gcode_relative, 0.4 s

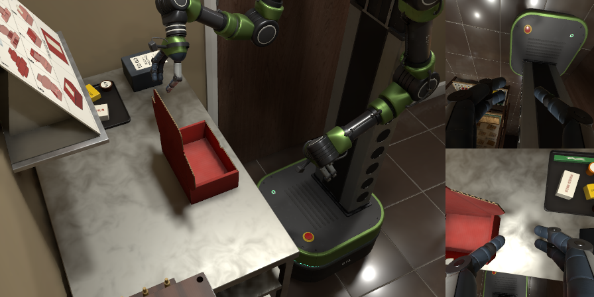R 597 -157 1053, 42 6 -91, 14 -99 0, 44, tips 0 -31 145, 12 30 146, -12 30 147. L 173 152 720, -41 2 -91, 2 -100 -3, 43, tips 0 31 146, 12 -29 146, -12 -30 147. Base. Camera 995 944 2013, -32 -59 -74, -88 48 0

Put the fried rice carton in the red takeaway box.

T1 G91 G1 X0.6 Y-1.3 Z-0.5 A0.0 B0.0 C0.0 S44.4
T2 G91 G1 X0.2 Y-0.6 Z0.1 A0.0 B0.0 C0.0 S43.4
M100 (base) 70.5 -80.7 2.4
